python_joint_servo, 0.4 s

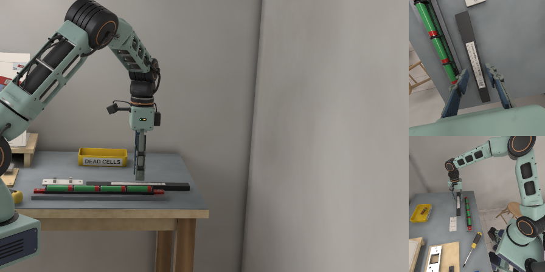R joints 30 37 43 91 -27 63 -114, 556 -2 55, -1 0 -100, 72 69 0, 48. Torso joints 222. Base. Camera -875 -1145 566, 82 53 -22, 56 -83 6
arm.servo_j([0.526, 0.648, 0.752, 1.594, -0.479, 1.099, -1.985])
arm.gripper.move(0.048)
torso.move(0.222)
base.move(0.000, 0.000, 0.000)

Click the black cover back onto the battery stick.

arm.servo_j([0.526, 0.651, 0.749, 1.603, -0.484, 1.085, -1.981])
